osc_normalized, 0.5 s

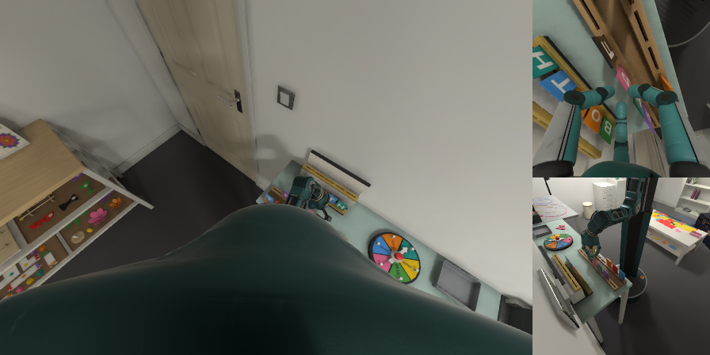R 382 -182 917, 5 -3 -100, 7 100 -3, 23, tips 0 -20 153, 17 10 152, -17 10 152. Base. Camera 94 6 1717, 46 4 -89, 9 -100 0

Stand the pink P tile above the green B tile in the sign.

[-0.006, -0.001, -0.187, 0.000, 0.000, 0.000, 0.69, 0.000, 0.000, 0.000, 0.000, 0.000, 0.000, 0.000, 0.000, 0.000, 0.000, 0.000, 0.000]
